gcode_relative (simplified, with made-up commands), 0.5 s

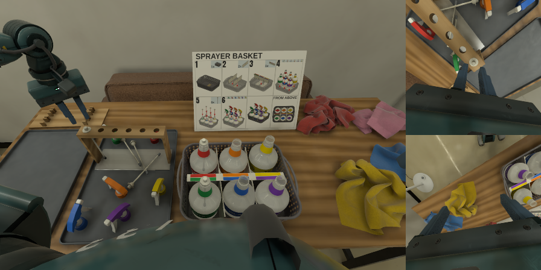R 363 -315 1119, 0 0 -100, 0 100 0, 110. L 400 459 1013, -1 0 -100, -78 63 0, 24. Base. Head 15 48. Camera 105 20 1377, 65 17 -74, 26 -97 0

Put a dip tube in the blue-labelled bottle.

T2 G91 G1 X0.3 Y1.5 Z-34.6 A0.1 B-0.2 C0.0 S8.5
